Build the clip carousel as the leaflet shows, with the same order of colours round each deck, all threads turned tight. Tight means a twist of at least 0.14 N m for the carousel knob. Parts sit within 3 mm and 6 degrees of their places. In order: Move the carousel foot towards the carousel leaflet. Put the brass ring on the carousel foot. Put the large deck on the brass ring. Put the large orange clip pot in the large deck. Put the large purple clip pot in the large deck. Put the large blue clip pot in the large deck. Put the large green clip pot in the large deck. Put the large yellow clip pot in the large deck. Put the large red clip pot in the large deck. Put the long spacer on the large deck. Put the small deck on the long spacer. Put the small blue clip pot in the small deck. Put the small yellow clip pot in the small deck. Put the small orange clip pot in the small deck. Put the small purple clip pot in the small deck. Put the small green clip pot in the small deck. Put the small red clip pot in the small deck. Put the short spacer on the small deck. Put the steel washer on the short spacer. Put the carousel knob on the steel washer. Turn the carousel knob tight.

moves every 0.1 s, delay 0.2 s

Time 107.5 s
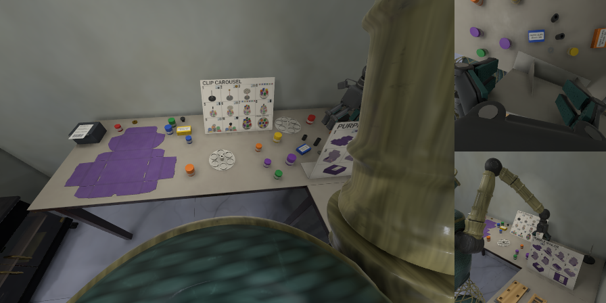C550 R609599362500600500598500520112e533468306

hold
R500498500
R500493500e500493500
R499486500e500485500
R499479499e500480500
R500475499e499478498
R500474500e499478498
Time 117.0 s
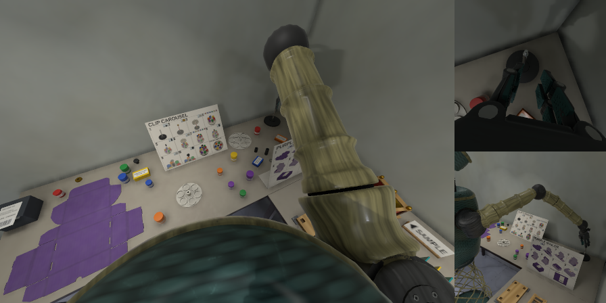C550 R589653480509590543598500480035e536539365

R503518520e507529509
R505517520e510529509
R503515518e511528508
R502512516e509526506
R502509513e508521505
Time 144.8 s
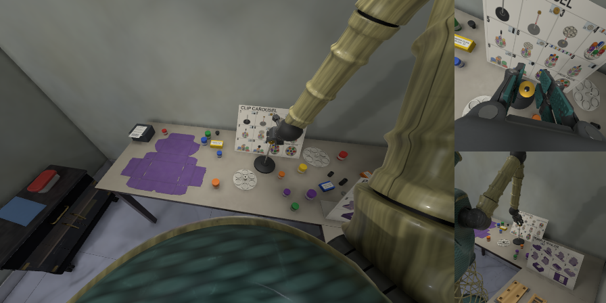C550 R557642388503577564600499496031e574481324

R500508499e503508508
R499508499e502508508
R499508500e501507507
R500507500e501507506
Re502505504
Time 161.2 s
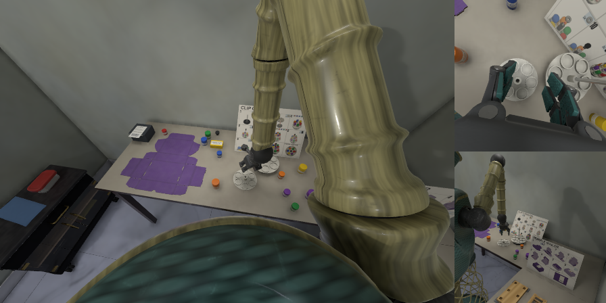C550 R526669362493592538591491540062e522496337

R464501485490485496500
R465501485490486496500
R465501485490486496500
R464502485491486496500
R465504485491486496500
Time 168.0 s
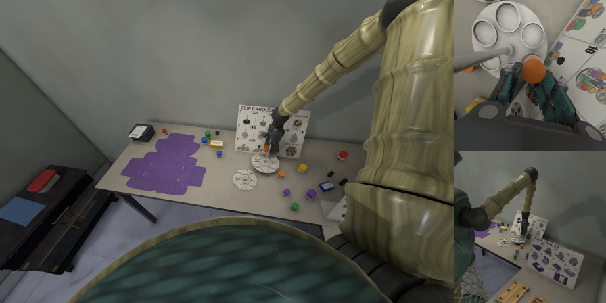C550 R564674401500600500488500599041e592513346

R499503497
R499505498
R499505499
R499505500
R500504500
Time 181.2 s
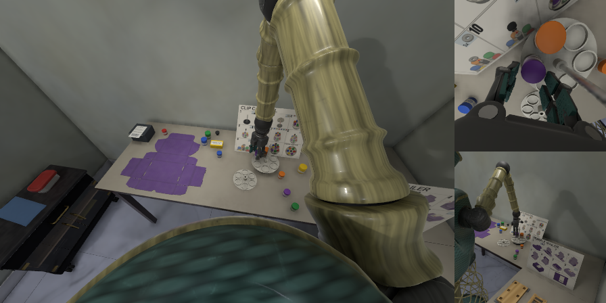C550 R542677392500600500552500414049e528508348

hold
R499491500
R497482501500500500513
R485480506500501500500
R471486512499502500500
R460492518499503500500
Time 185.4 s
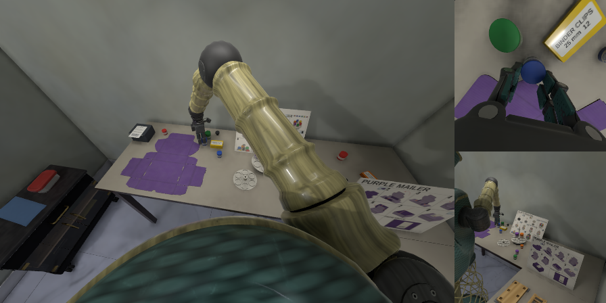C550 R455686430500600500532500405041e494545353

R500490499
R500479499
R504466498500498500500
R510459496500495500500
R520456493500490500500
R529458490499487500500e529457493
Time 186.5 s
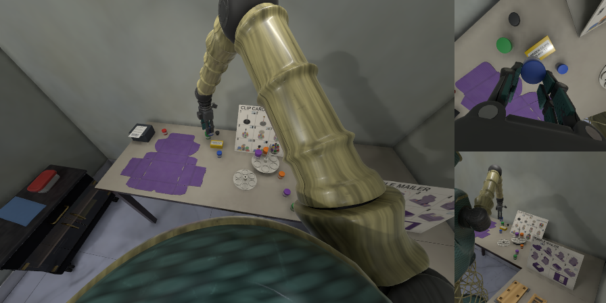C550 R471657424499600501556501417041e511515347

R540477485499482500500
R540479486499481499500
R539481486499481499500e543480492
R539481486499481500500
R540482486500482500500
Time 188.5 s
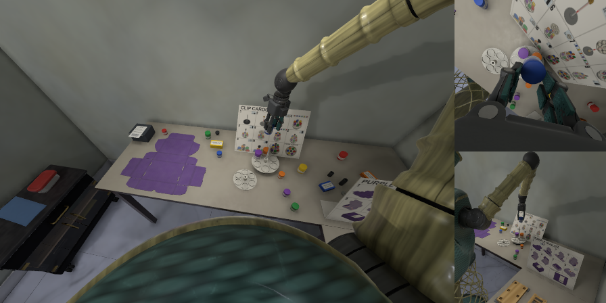C550 R558630393500600500590500543041e603488320

R520538492500490499500
R514538494500493500500
R510537496500495500500
R508537497500496500500
R505536498501497500500e496519519
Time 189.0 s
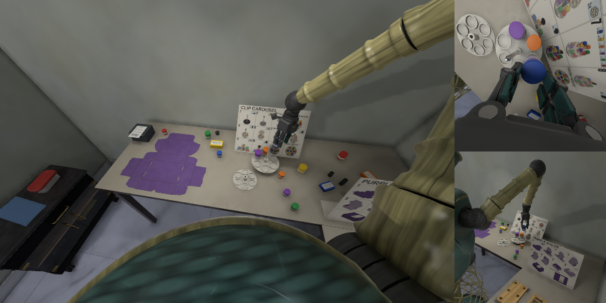C550 R571650388500600500578500562041e613499325

R502533498e494518519
R500528499
R500521500
R500514500500500500500
R500507499
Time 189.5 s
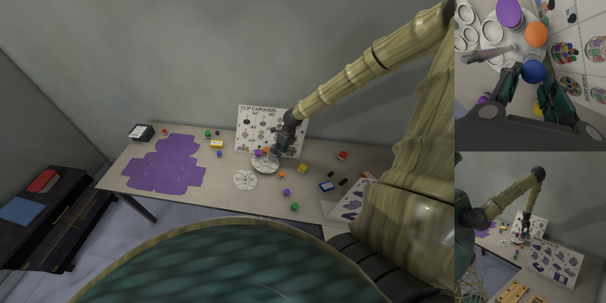C550 R574671387500600500575500566041e609511337

hold
hold
hold
R499499500
hold
hold
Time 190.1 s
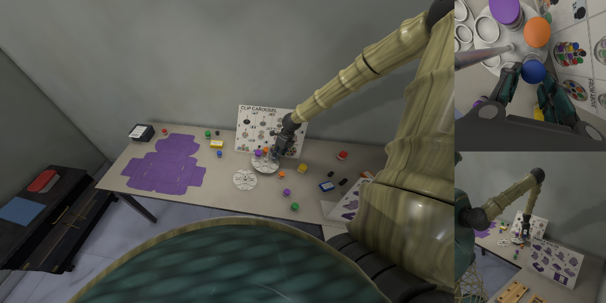C550 R574674387500600500575500566041e608512338

hold
R498502500
R497504500
R498505500
R499505499
R499505499
R499505500
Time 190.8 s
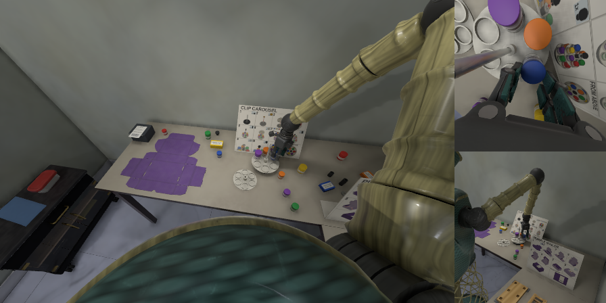C550 R573676387500600500575500566041e607513339

hold
hold
hold
R500500499500500500510
R500500499500500500508
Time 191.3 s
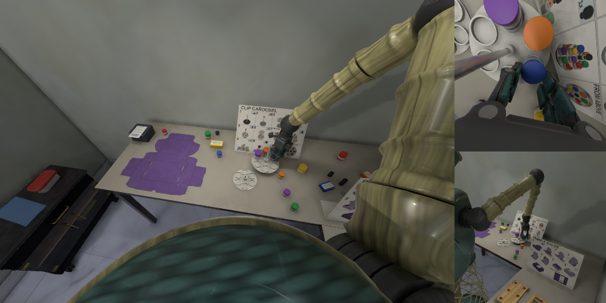C550 R573678387500600500575500566041e606514341

hold
hold
hold
R499499500
hold
hold
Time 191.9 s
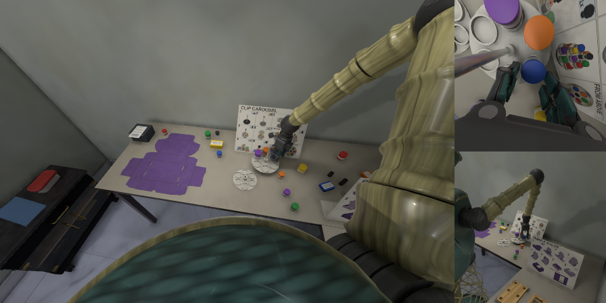C550 R573678387500600500575500566049e606514340

hold
R500490500
R499478500
R498465500e512481479
R497456500e515478474
R495450502e513475471
R492448504500500500513e509476472
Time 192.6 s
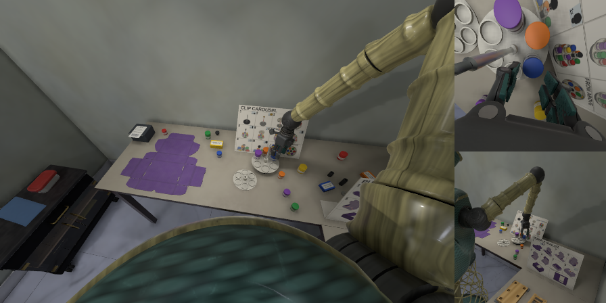C550 R573666387500600500575500566049e611506332

R487448507e505478475
R484448509499501499500e501480479
R480449510e497481483
R477451511500501500500
R475453513
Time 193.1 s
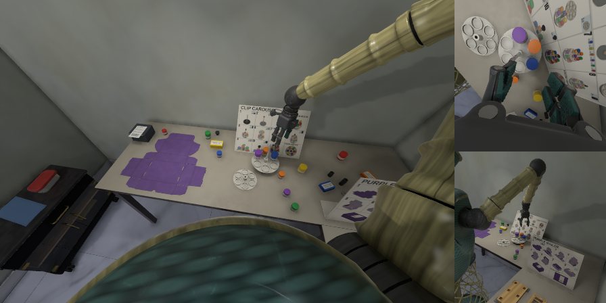C550 R568640390500600500576500565062e613496321

R472456515500501500500
R467462517499501500500e482491502
R463470520499502500500e479495509
R458488523e470500520
R454505524500501500500e464506529
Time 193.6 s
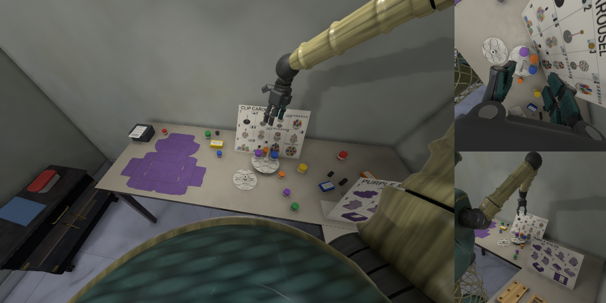C550 R551614399500600500577500564062e604487318

R454517524500501500500
R456523524501502501500
R457527523
R458529522501501500500
R458531521500501500500
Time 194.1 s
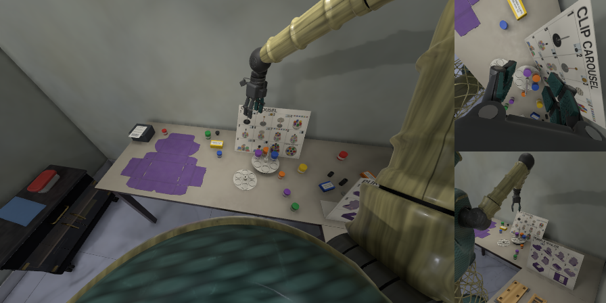C550 R527619412500600500579500561062e582493334

R458531521e466527529
R459530522501501501500e466528527
R460530522501502501500e464528524
R460530522e464530523
R459530521501501500500e464532521
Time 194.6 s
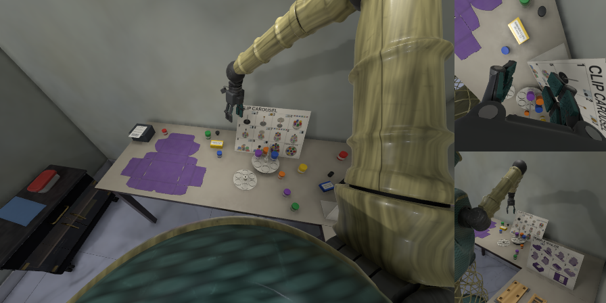C550 R504635424500600499580500560062e561507350

R461530521501501500500e465533519
R463531520501501500500e467534517
R465531519501501501500
R468532518501501501500
R471533516501501500500
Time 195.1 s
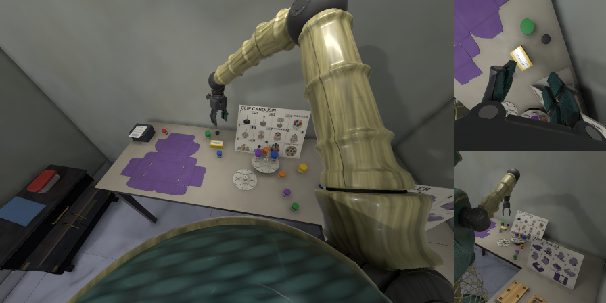C550 R482651435500600499581500558062e542526360

R474534514501501500500
R479534512
R486534509
R493529504
R499521501
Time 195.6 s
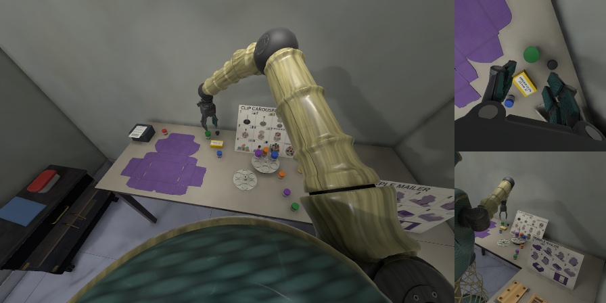C550 R469667442500600499582500557062e531542365

R501511500
hold
hold
hold
R500500500
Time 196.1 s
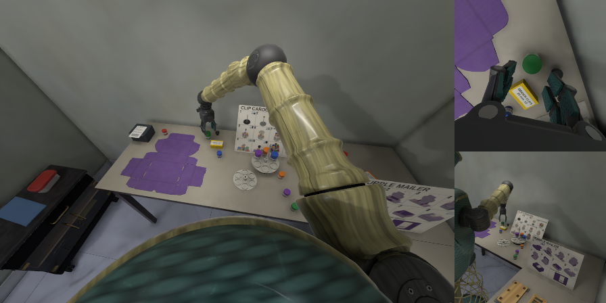C550 R467677444500600500582500557062e527549366

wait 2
R499507500
R498514500
R498519500
R499518500e500515503
R500514500
R500509499
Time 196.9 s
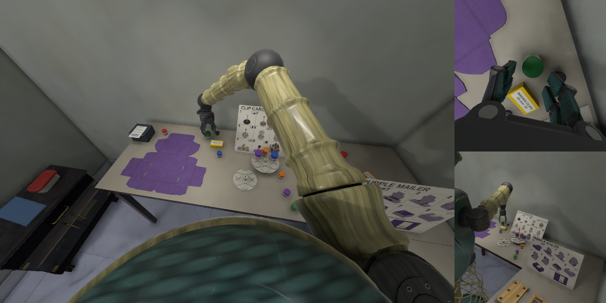C550 R467683444500600500582500557062e526555367

R500504500
R500501500
hold
R500499500500501500476
hold
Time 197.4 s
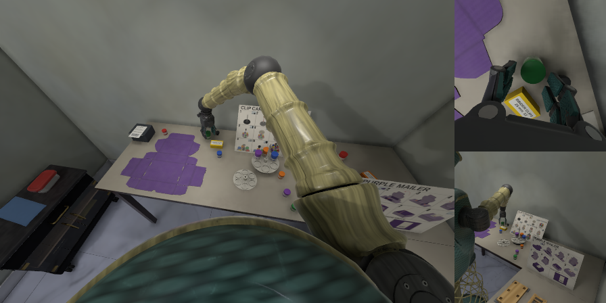C550 R467686444500600500582500557062e526557368

hold
hold
hold
hold
R500490499
R501478498
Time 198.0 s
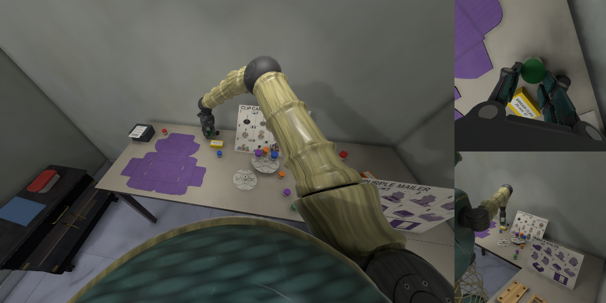C550 R467686444500600500583500556041e526557367

R504467490
R508462480
R511457473
R512456469e519448485
R513455468e521450483
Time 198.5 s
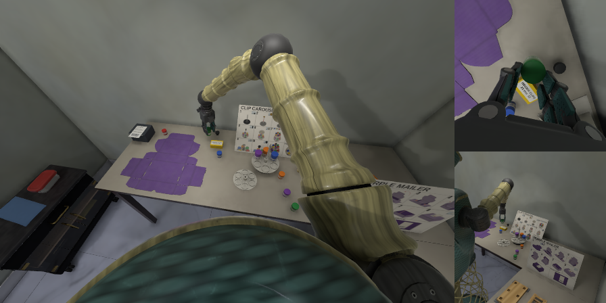C550 R469672438500600501583500556041e529543365

R513456468e520453481
R512461470e518458481
R510467473e515465482
R508479479e511476487
R506491485e507487493
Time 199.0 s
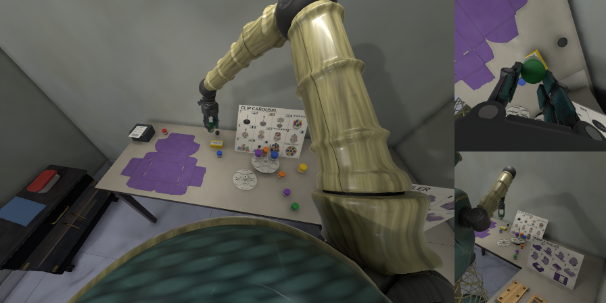C550 R476649421500600501583500556041e539516355

R503498493
R500500498
hold
hold
B500500499
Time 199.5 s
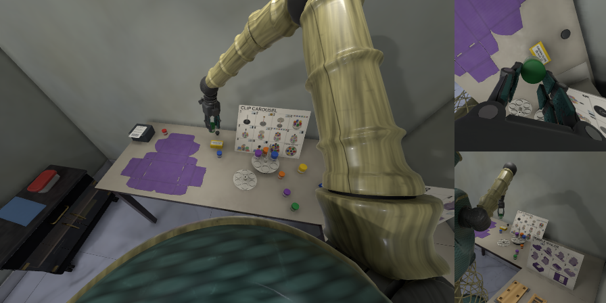C550 R478645416500600500583500556041e543509351

B497500490
B491500474
R503498498 B486501458
B482501445
R503498499 B479501438
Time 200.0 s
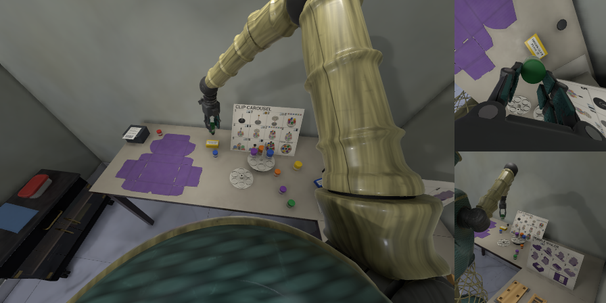C550 R479645416501600499583500556041e543509351

B479501437
R499500500 B481501441
B483501451
B487501465
R497500500 B494500482
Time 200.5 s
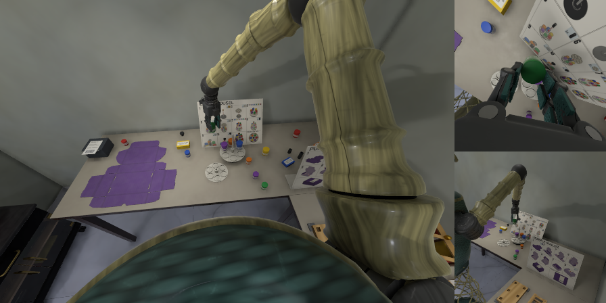C550 R479645416500600500583500556041e543509352

hold
R496502501
hold
hold
hold
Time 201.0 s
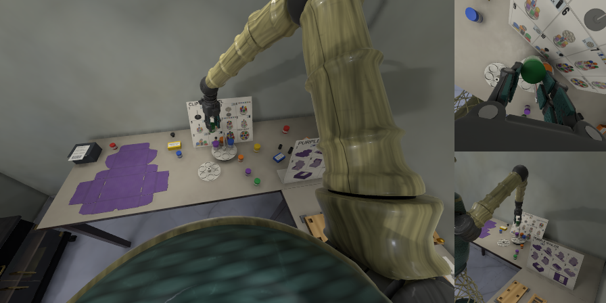C550 R478646416500600500583500556041e543509351

hold
hold
hold
hold
R501493495500501500500
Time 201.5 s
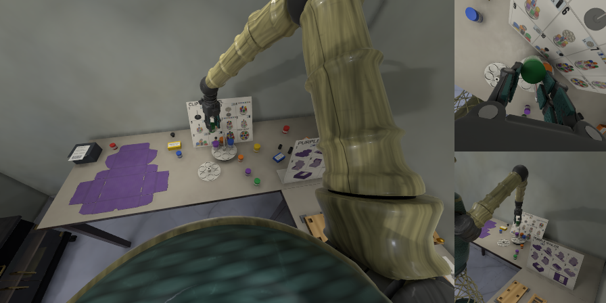C550 R478645416500600500583500556041e543509351

R503489490500504500500
R506494479500508500500
R509505469500510500500
R510517467500511500500
R509525470500510500500
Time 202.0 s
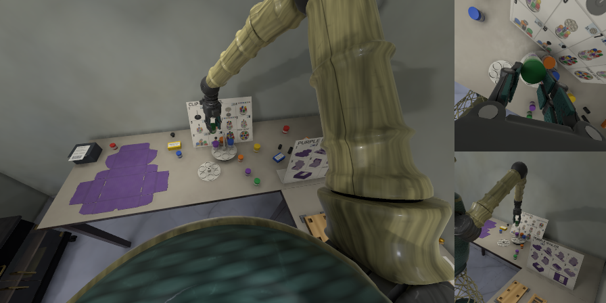C550 R481644407500600500588500547041e542503347

R507531478500508499500
R504533485499506499500e487511507
R502533490499504500500e490517510
R502533494e488518510
R501529497e489517509
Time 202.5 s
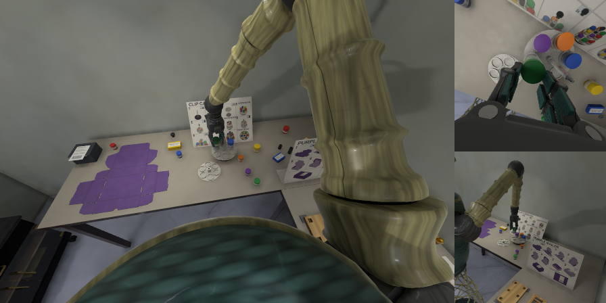C550 R484661396500600499594500535041e535506348

R500524498e491515509
R500518499e493512507
R500513500501500500500e495508504
R500507500
hold
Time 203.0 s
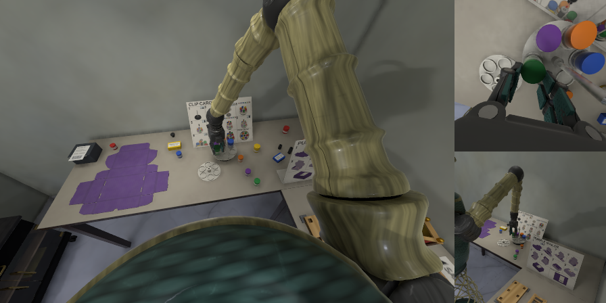C550 R484673395500600500594500534041e531513352

hold
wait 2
R500502501
R500504501
R500505501
R500505500
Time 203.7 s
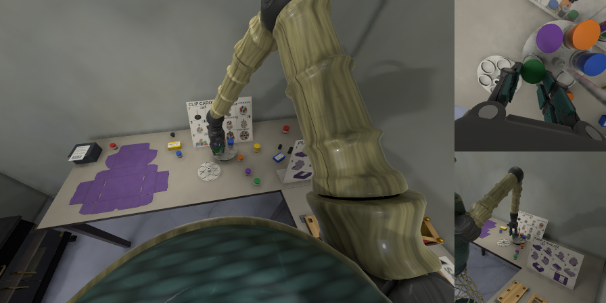C550 R485674396500600500594500534041e530514352

R500505500
R500504500
R500502500
hold
R500500499
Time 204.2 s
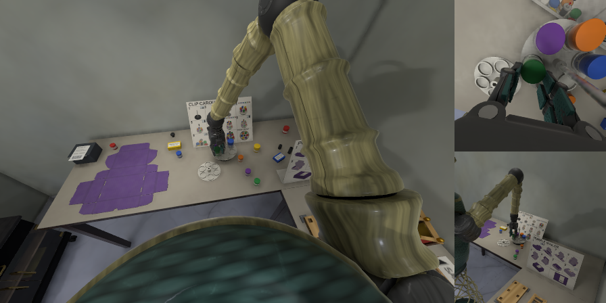C550 R485677396500600500594500534041e529516353

hold
hold
hold
R500500500500500500510
R500500500500500500508
hold
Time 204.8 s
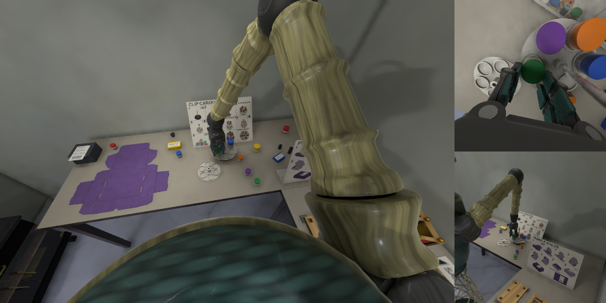C550 R485677396500600500594500534041e529516353

hold
hold
hold
R500490500
R503480501500500500513
R517480504
